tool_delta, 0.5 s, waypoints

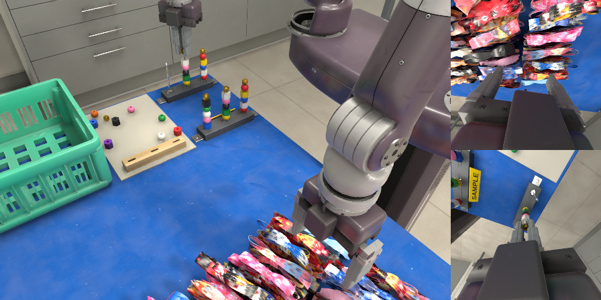R -108 434 854, 0 100 -1, -93 0 36, 13. L 146 459 279, 0 100 0, -56 0 83, 94. Base. Camera 566, 0 68 73, 100 0 0

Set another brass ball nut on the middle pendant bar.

R500499507500500500487 L500500500500500500500 B500500500
